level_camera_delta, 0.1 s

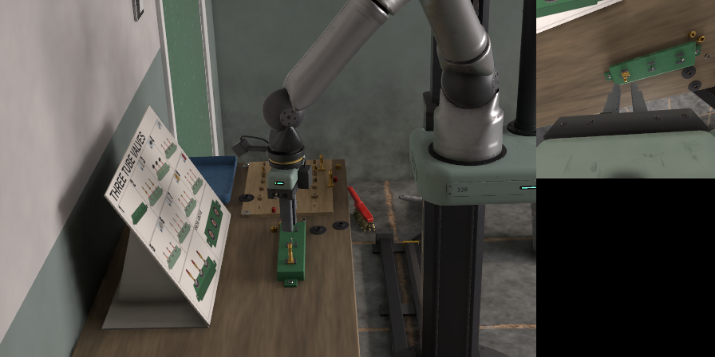R -6 783 1485, -1 100 0, 25 0 97, 18. Base. Camera 893, -2 42 91, 100 6 0

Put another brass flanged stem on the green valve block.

R500500500 B504500500
